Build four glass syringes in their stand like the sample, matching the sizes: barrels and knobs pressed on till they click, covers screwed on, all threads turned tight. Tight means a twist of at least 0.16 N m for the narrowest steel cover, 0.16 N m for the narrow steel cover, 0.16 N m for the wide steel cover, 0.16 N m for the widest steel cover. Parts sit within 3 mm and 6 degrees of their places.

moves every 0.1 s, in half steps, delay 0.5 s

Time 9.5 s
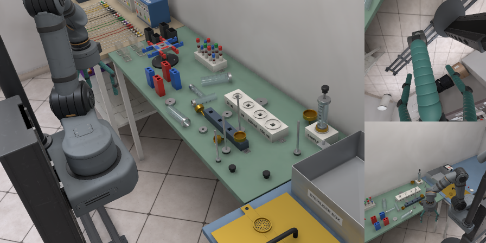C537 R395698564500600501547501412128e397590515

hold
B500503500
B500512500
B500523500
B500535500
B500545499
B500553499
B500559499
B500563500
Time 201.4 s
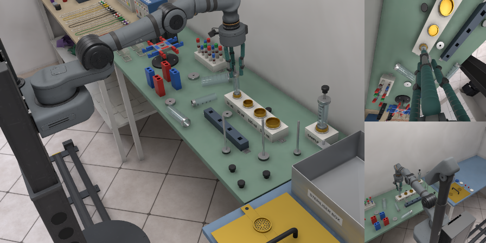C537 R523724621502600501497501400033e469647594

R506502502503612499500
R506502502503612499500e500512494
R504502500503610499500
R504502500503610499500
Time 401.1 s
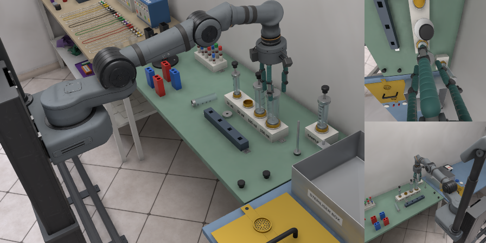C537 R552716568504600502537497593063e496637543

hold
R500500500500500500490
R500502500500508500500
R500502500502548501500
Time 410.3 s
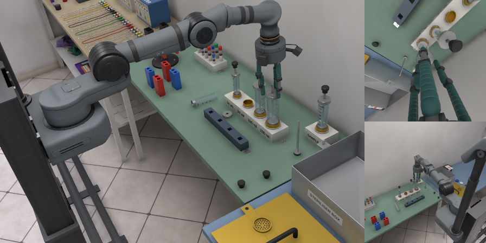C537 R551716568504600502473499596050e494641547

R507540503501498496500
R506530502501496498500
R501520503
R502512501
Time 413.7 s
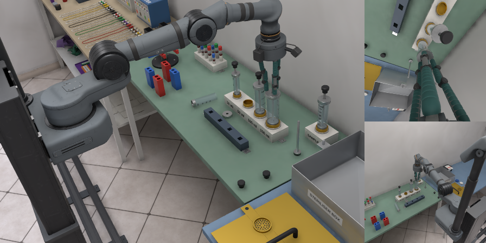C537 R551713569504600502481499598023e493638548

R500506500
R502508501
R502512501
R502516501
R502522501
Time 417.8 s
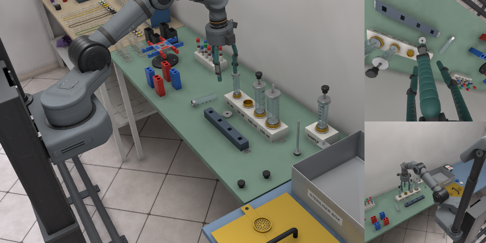C537 R510714606502600501401502487071e464617575

R475524525499432502500
R475524525500432500500
R475524525500432500500
R475524525500432500500
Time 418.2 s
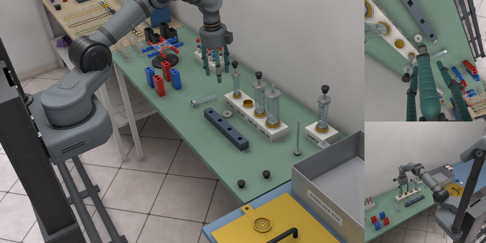C537 R505719612502600501420502440071e462618578

R476526523500434500500
R475526525499432502500
R475526525499432502500
R476526523500432500500
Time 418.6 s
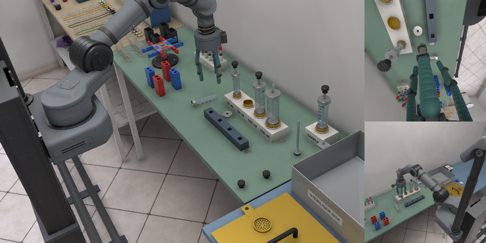C537 R499724617502600501461501408071e460619582

R478528524500432500500
R476530523499432502500
R479530522500432500500
R479530520502432501500
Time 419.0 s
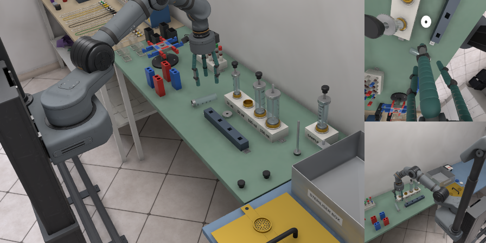C537 R493730622501600500511500401071e459622586

R480532518501432503500
R485532518499436502500
R488532515500440500500
R490530509502448501500
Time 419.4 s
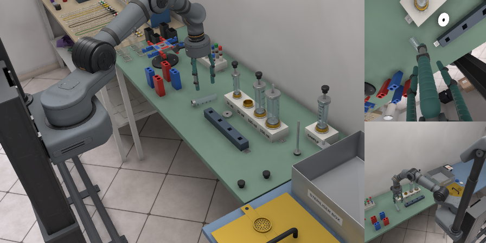C537 R488736627501600500559499419071e457627590

R494532504502464501500
R499534504500478500500
R499522502500490500500
R500508500
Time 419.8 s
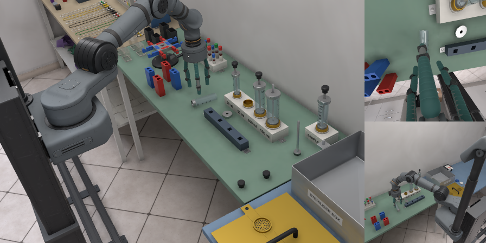C537 R484743631500600500590500457071e456633593

hold
hold
R499516502500498500500
R499536504500496500500
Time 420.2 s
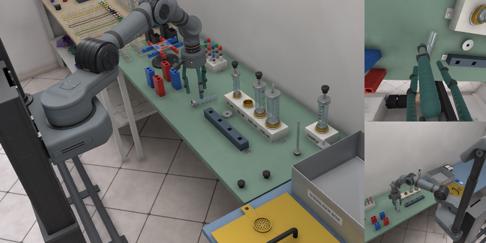C537 R483750632500600500598500480071e456639594

R499550502
R502552501
R502534501
hold
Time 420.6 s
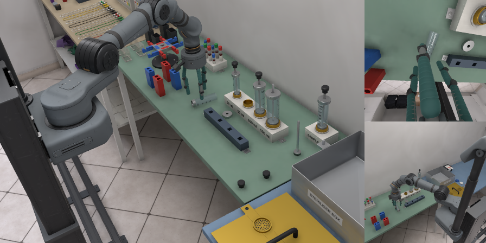C537 R483750632500600500598500481071e456639594

hold
hold
R500500500500500500460
R500500500500500500460
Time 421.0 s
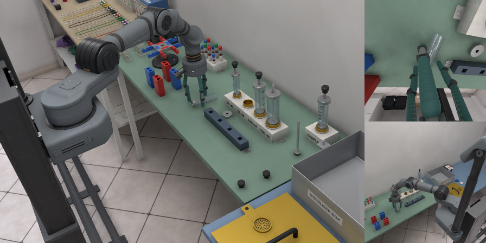C537 R482761632500600500598500482071e457649594

R500500500500500500460
R498500499500500500460
R500500500500500500460
R500500500500500500460
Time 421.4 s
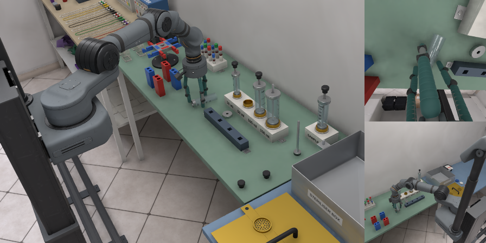C537 R483761632500600500598500482071e457650594

R500500500500500500490
R500500500500500500490
R500500500500500500490
hold
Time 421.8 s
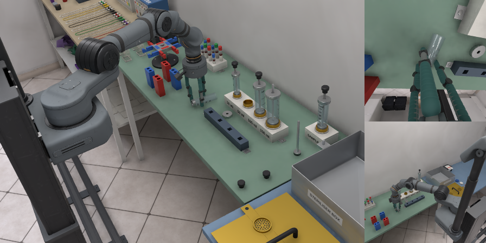C537 R482761632500600500598500483048e456650594

hold
hold
hold
R501474498500494496500
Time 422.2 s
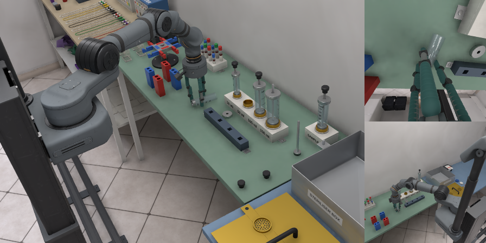C537 R482761632500600500598500483047e456650594

R501452492499484491500
R505452476495466481500e474420511
R510466459492450471500
R513472456489444468500
R517474457485444468500
R520476460479446470500e452478507
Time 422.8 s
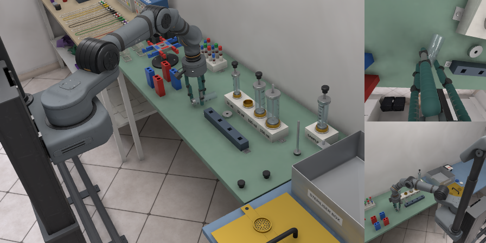C537 R483757632502600500599498486047e456647594

R521476463477448470500e444490502
R523474462474448466500e442498495
R530472462471448465500e445506492
R534472462468448466500e457514490
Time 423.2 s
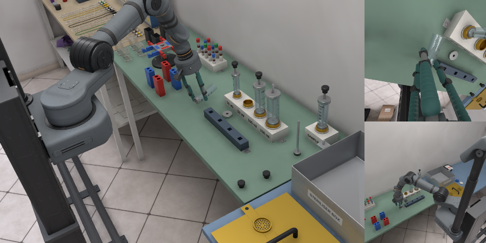C537 R486750624523597500595478522047e451631596

R538472463464450466500e464512488
R540470468461452468500
R541468471457454466500
R543468472456456465500
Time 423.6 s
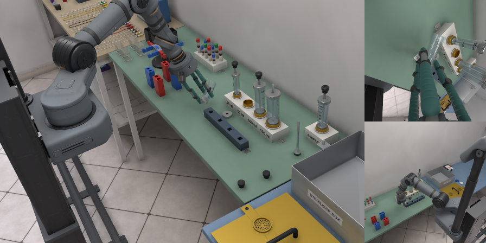C537 R491745616545590499571465561047e441627595

R546470475453460467500
R546470477450464468500
R547470480448466467500
R547472484448468469500
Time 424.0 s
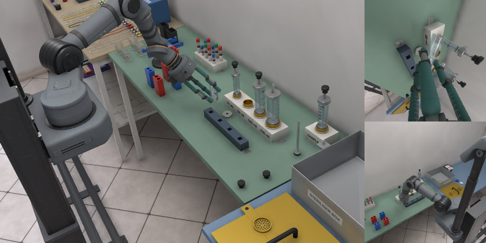C537 R499739608565576498535472589047e434629592

R548474487446472468500
R549474489443476469500
R551476490441478469500
R552480494441482470500
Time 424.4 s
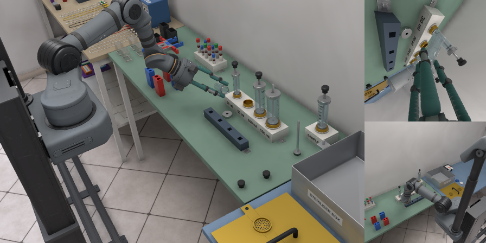C537 R508732603583556496503502600047e434634592

R552484499443486471500
R547490506446490473500e511582487
R540500507452494475500e506586485
R527514508462496481500e501578486
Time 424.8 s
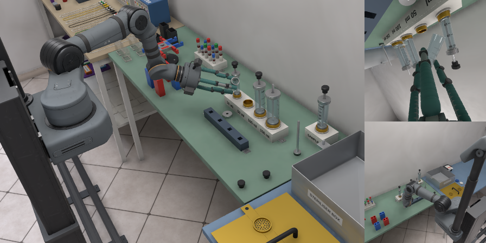C537 R519726601595532496489543590047e437644592

R515528506475498488500
R506526502487498495500
R502512501
hold
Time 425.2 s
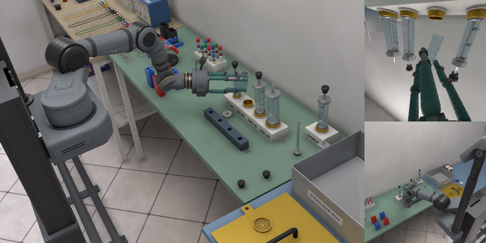C537 R530724601600509496496577563047e441660590

hold
R496512494514500497500
R494522489527500496500
R495522490523500496500
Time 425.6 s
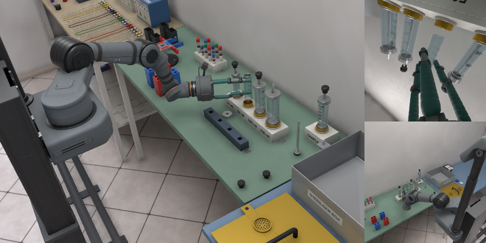C537 R533728602600499496502587550047e441675588

R498514493511500498500
R500510496506500500500
R500506496502500501500
R500504494
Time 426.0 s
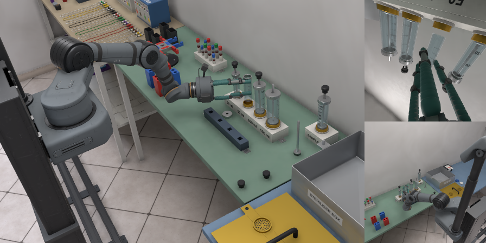C537 R532730601600499496503583556047e441676587

R498504493496500500500
R500504500489500500500
R501504509484500502500
R501504513481500503500
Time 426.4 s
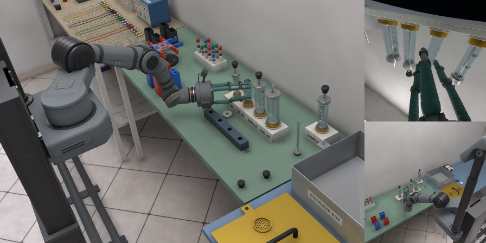C537 R532733600600499496504577563047e441680586

R500504515482500502500
R500504511487500501500
hold
hold
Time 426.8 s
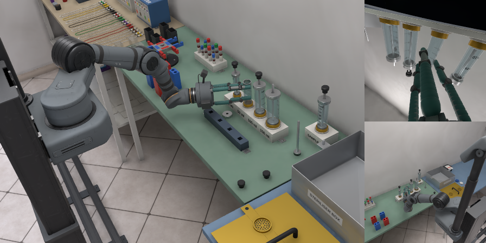C537 R532733600600498496504581558047e441681586

hold
R500508500
R500514500
R502520501501498503500
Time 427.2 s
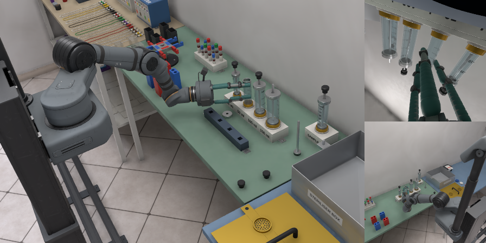C537 R532733602600498496504586551047e440681586

R504526500500498506500
R504530501499500508500
R504530501
hold
R502530501499498508500
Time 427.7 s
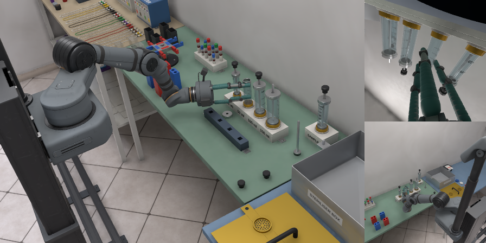C537 R532733602600498496504586551047e440683586

hold
hold
R503532499500498506518
hold
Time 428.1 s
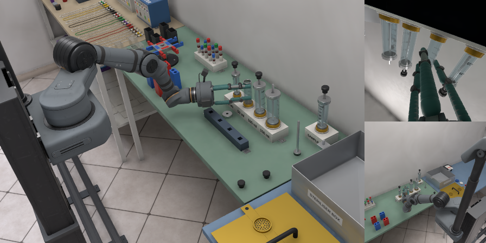C537 R532735602600499496503586552047e440684586

hold
hold
R497496501
hold
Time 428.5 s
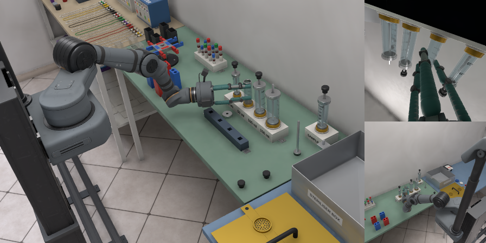C537 R532735602600499496503586552047e440683586

hold
hold
hold
hold
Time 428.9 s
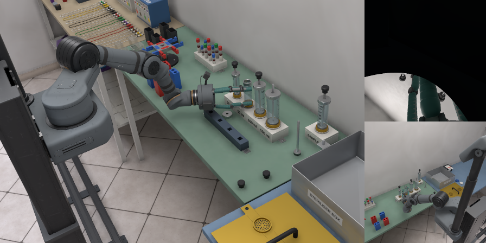C537 R533739601600502496501586551065e440685585

hold
R465500501499504502500
R431496501499512502500
R418488496506532507500
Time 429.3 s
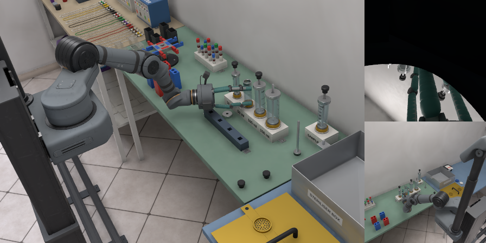C537 R533739602600502497500586551065e440684585

R424484479515552512500
R442486456523562513500
R465488430529564509500e498478516
R495488408532566500500
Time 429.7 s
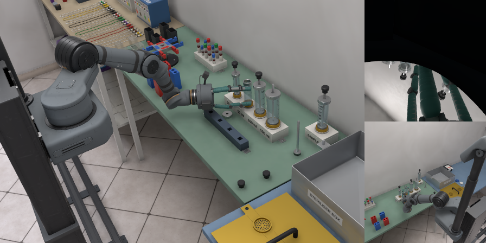C537 R528739602600503495500586551065e436682589

R519490398532566489500
R543498390534558479500
R557504387538548470500
R560504390544538464500
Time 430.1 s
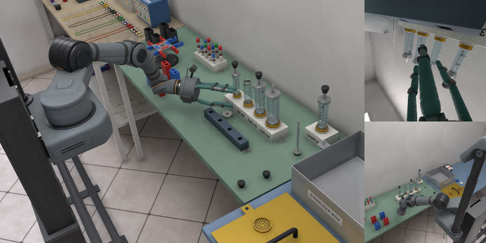C537 R515736596593511465511581557065e429677596

R555508403551526464500
R545512417555522468500
R537516428559520476500
R533518433563522482500
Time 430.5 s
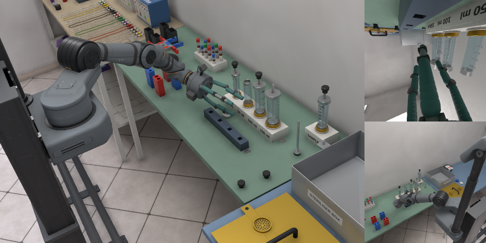C537 R518734576570521431544564563065e440679592

R527518437563526486500
R521518442562532490500
R515520446560536494500
R509520450559540497500
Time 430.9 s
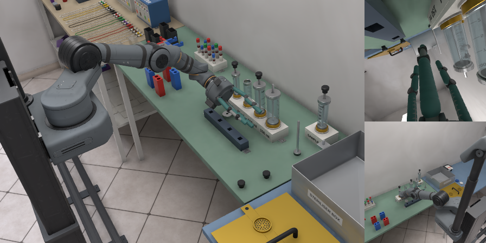C537 R531736555558533426571525566065e451676581

R502520451555544502500
R498520450553548508500e556464429
R494522448553548512500
R490524444552542514500
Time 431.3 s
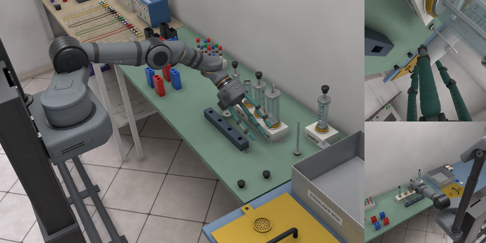C537 R538740541549560436584488553065e455666568

R484524438554534517500
R479522443551526518500
R483518450545522517500
R488520465534516513500
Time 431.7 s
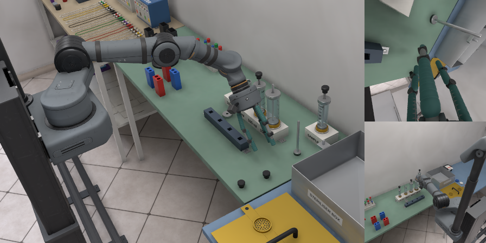C537 R539745529526586456596475509065e469655550

R494524478522510509500
R495518491510504506500
R497508497504502501500
hold
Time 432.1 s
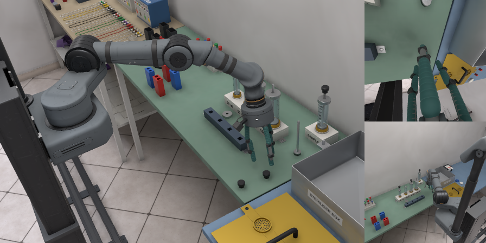C537 R537749516507599487597490478065e480650528

R498500499500500500500
hold
hold
R500500500500500500483
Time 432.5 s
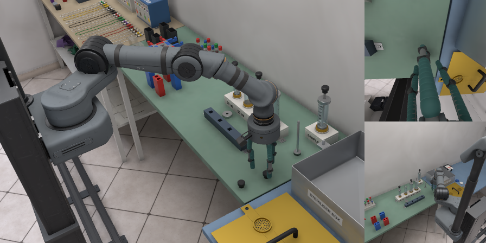C537 R536753511500600500596500471065e484652521

hold
hold
hold
hold
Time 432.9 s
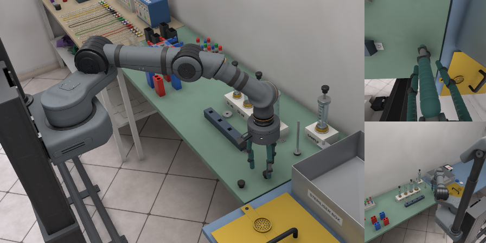C537 R535753511500600500596500471065e484652521

hold
hold
R505506498
R510516497
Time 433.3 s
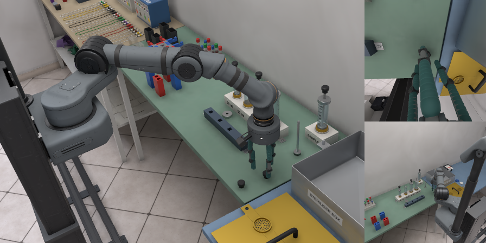C537 R535753511500600500596500471053e484652521

R510528497e506528496
R504534500e508534497
R500526500
hold
hold
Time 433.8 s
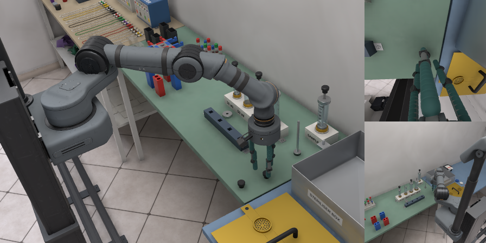C537 R536754511500600500596500471048e484653521

hold
R501500498500500500460
R500500500500500500460
R500500500500500500460
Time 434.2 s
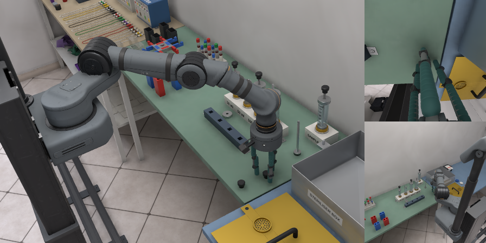C537 R537760511500600500596500471048e486658520

R500500500500500500460
hold
hold
hold
